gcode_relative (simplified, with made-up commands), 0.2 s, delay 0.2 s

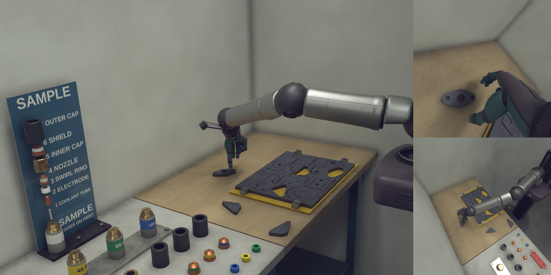R 763 -130 59, 0 -1 -100, 36 -93 1, 80, tips 15 -1 124, 23 94 125, 7 94 125, -10 40 66, -22 39 60. Base. Camera -159 1220 723, 58 -75 -33, -80 -60 -6

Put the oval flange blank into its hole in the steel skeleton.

G91 G1 X3.5 Y2.6 Z-11.5 A-0.1 B0.2 C3.2 S80.2
